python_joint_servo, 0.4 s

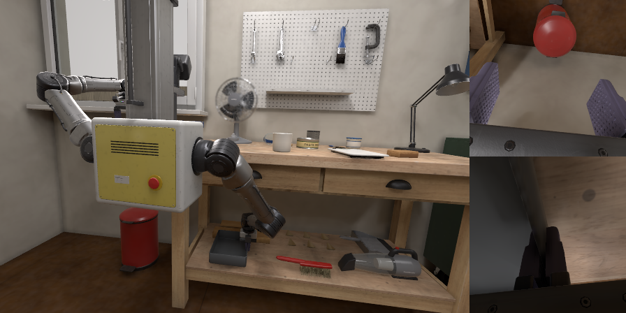R joints 27 31 -50 68 -137 71 23, 489 -288 297, -1 0 -100, 7 -100 0, 3. L joints -11 128 29 97 129 -98 23, 416 418 1007, 0 0 -100, 0 100 0, 94. Torso joints 28. Base. Camera -631 -401 998, 97 18 -15, 19 -98 4
right.servo_j([0.480, 0.536, -0.874, 1.193, -2.383, 1.243, 0.396])
right.gripper.move(0.003)
left.servo_j([-0.191, 2.227, 0.506, 1.698, 2.247, -1.705, 0.409])
left.gripper.move(0.094)
torso.move(0.028)
base.move(0.000, 0.000, 0.000)

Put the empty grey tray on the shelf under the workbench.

right.servo_j([0.492, 0.498, -0.881, 1.098, -2.383, 1.191, 0.360])
right.gripper.move(0.000)
left.servo_j([-0.191, 2.227, 0.506, 1.696, 2.247, -1.705, 0.408])
